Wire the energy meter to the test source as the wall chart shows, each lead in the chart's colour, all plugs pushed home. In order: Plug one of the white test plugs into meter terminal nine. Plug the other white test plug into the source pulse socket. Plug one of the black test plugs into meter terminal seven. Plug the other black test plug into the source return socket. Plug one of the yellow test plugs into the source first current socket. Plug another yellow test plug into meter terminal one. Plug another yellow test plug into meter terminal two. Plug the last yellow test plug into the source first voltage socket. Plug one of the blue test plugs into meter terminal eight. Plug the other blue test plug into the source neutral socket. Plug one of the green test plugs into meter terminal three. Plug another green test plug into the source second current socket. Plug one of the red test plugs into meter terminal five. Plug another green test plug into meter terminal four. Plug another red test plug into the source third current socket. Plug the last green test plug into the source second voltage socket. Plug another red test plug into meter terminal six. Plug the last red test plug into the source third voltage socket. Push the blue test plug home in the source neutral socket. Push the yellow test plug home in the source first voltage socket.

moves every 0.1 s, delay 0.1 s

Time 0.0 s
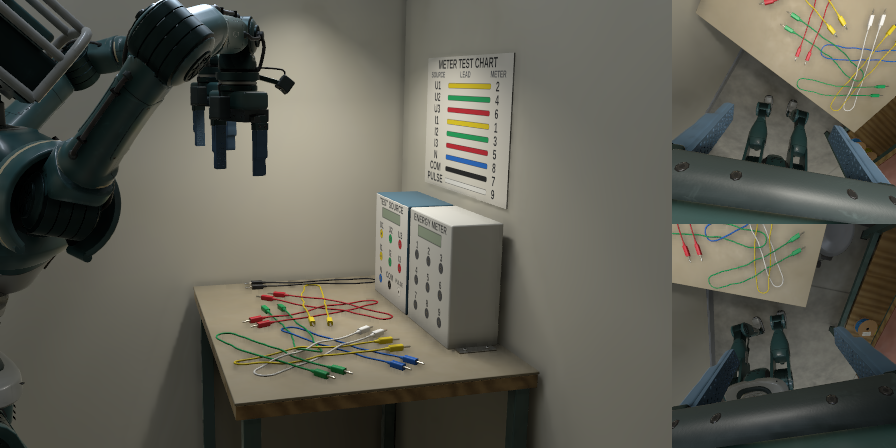C511 R462539565500600501562500422110e450491491 L439537644500600500564500423110e366496654

hold
R500497500 L500497500
R500491500e500491500 L500490500e500491500
R500482500e500482500 L500482500e500482500
R500476500e500477500 L500477500e500477500
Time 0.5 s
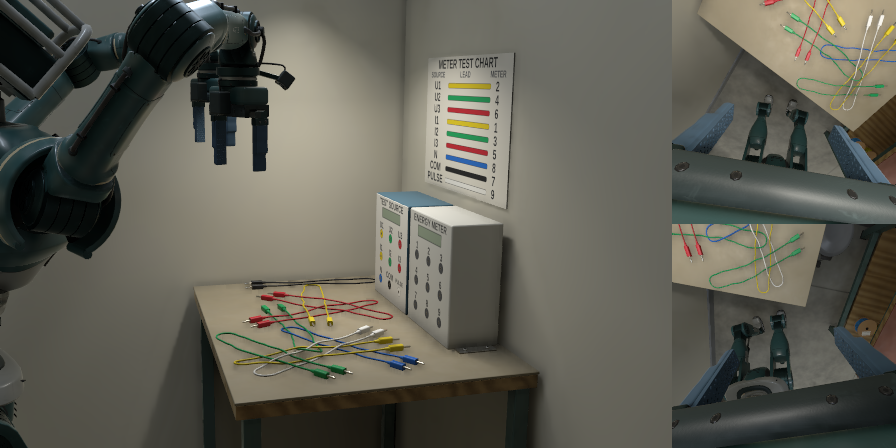C511 R462536565500600501562500422110e450490491 L439534644500600500563500423110e366494654

R500475500e499477500 L500475500e500478499
R500476500e499478500 L500476500e500478499
R500480500e500480500 L500480500e500479500
R500486500e502481499 L500487500e499481502
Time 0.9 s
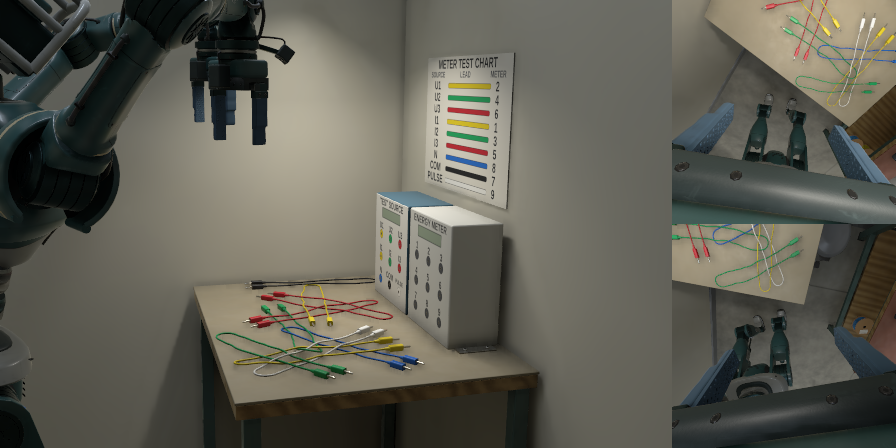C511 R462526565500600501562500422110e449480491 L439523644500600500563500423110e366485654

L500495500
hold
hold
hold
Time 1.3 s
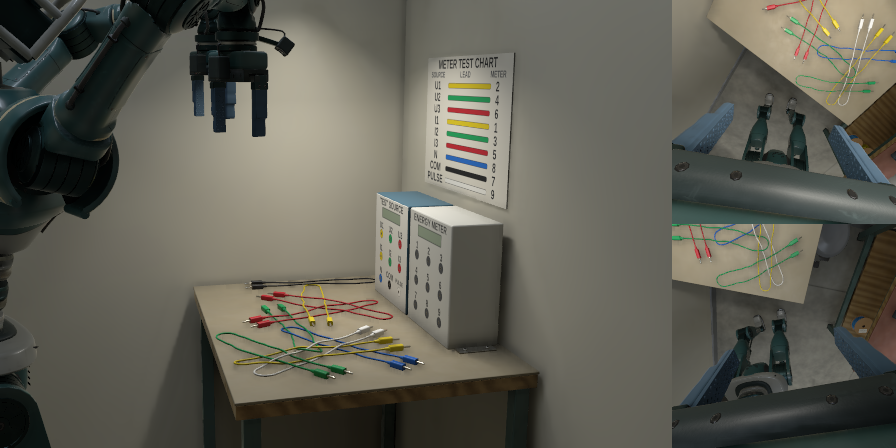C511 R462524565500600501562500422110e450475491 L439521644500600500564500423110e366480654

hold
L500499497500501500500
L503494482499506499500
L507485451498516496500
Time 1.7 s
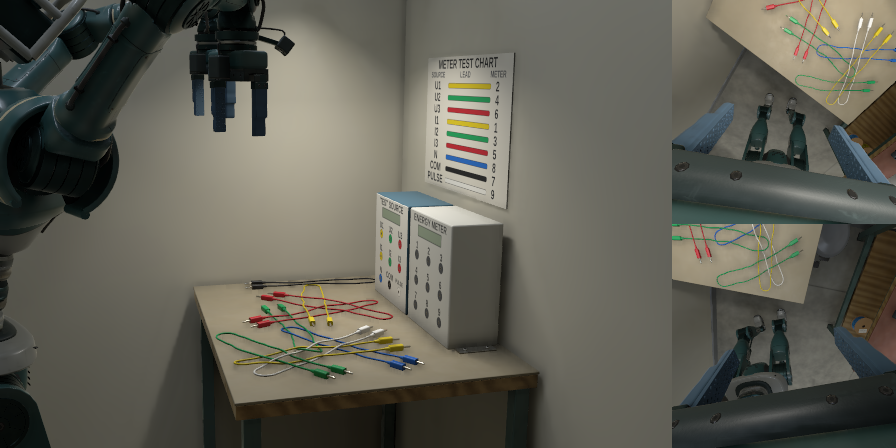C511 R462523565500600501562500422110e450475491 L439521644500600500563500422110e366480654

L505476413496528494500e511485472
L496473383495538494500e513480460
L482478374495542496500e513481455
L470486383495540498500e511485457
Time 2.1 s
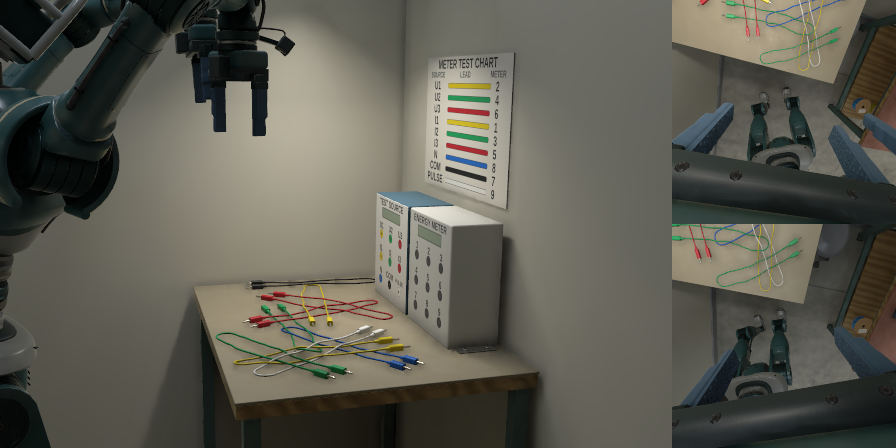C511 R462523565500600501562500422110e450475491 L439511603506599492521491403110e370474643

L468493411496532500500e508491466
L477498447497520501500e505495480
L490499479498508501500
hold
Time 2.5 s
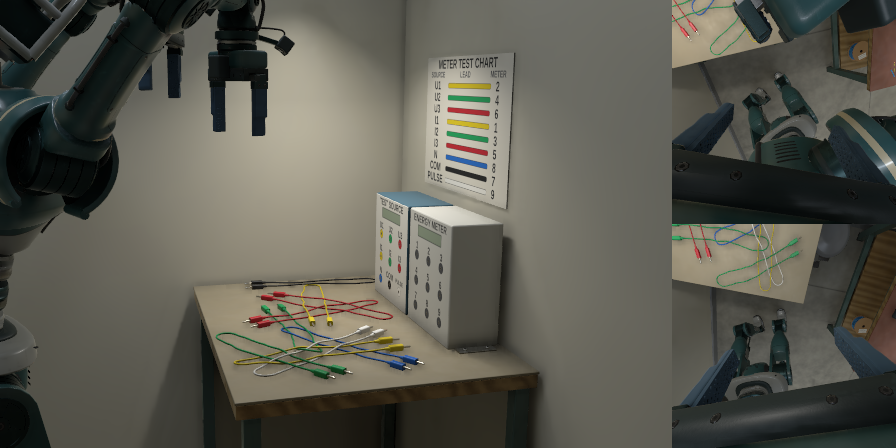C511 R462523564500600501562500422110e450475491 L428508570502599486482487403110e374469628

L500500501499500500500
hold
hold
B507502504
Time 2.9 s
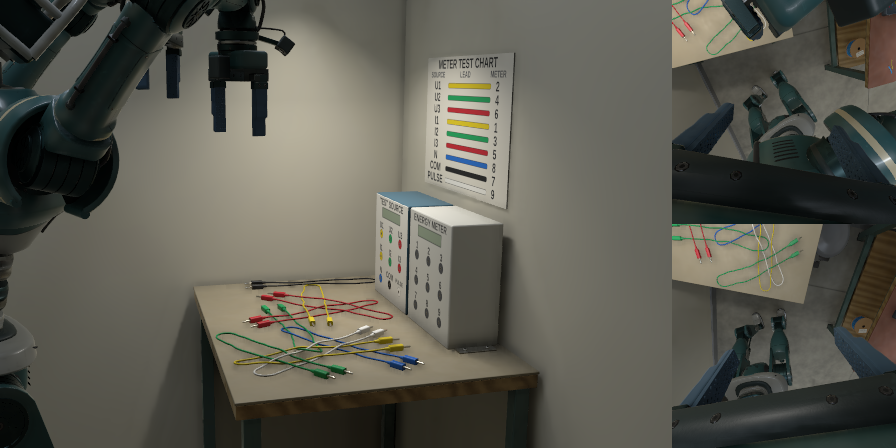C511 R462523565500600501562500422110e450475491 L428508570502599485481486403110e374469628

B520505512
B535509521
B546513528
B553516532
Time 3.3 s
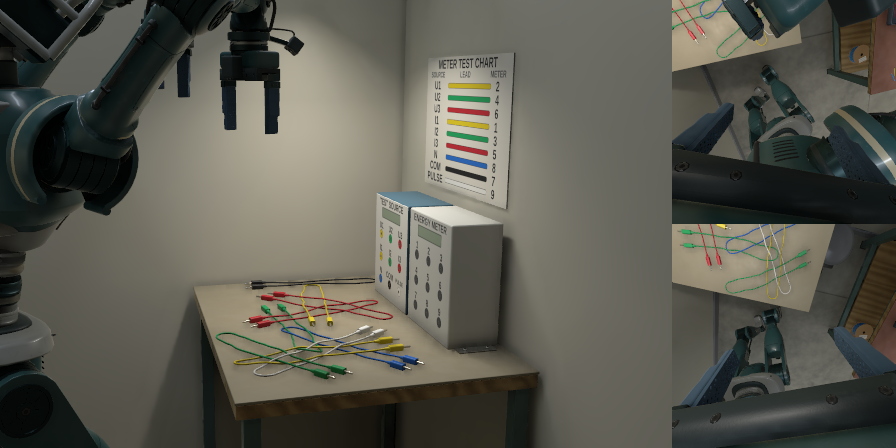C511 R467523577501600501566500425110e457475500 L433508582503599486486486402110e376469635

L500500501 B557517534
B558516534
B554515532
B545513527
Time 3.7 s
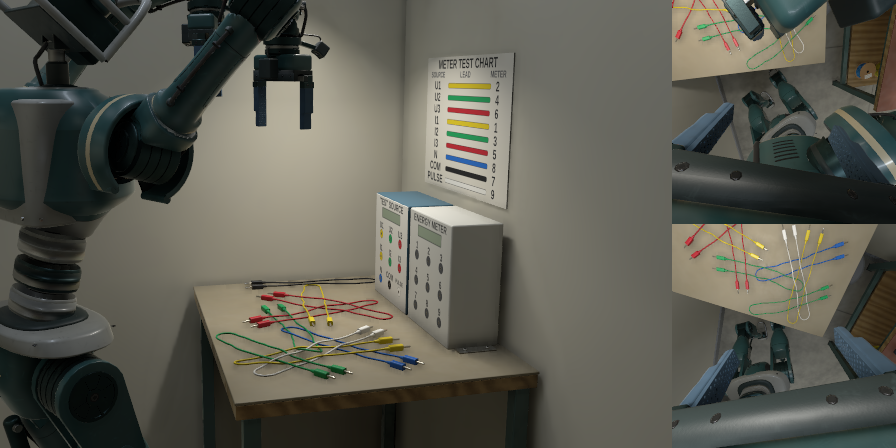C511 R479523610500600501573500432110e475475531 L445508611504599486496486401110e382469658

B533509521
B520505513
hold
hold
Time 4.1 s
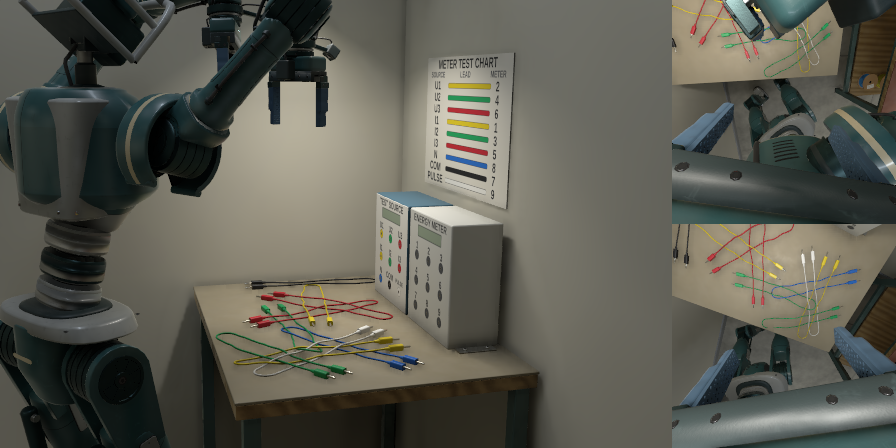C511 R483523628500600500577500436110e486475553 L449508627505599486501485401110e384469672

hold
hold
hold
hold
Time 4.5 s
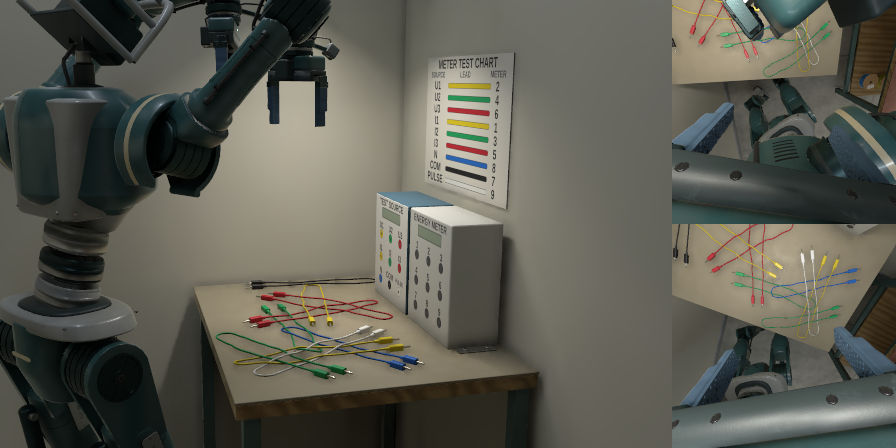C511 R483523627500600501577500436110e486475552 L449508626505599486501486401110e384469672

L500500500
hold
hold
hold
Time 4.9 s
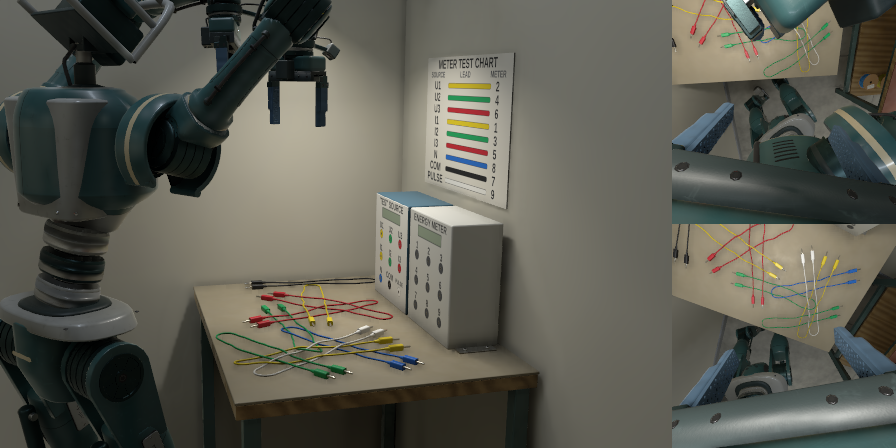C511 R483523627500600501577500436110e486475552 L449508626505599486501486401110e384469672

R502500499
R507501497501502499500
R516503494502504498500
R527505490503505497500
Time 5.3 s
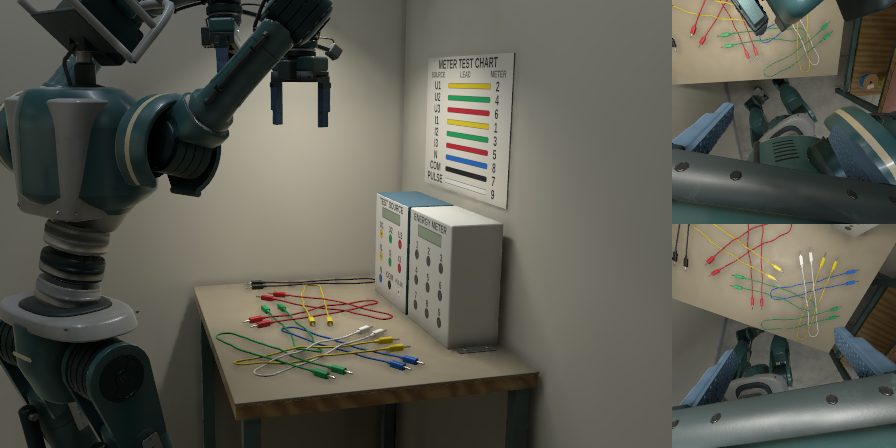C511 R484524627501600501576500435110e486476552 L449508626505599486501486401110e384469672

R536508485504507497500e505515478
R543513480505509496500e506519473
R547518475505510495500e507525471
R549525472504510495500e508531470
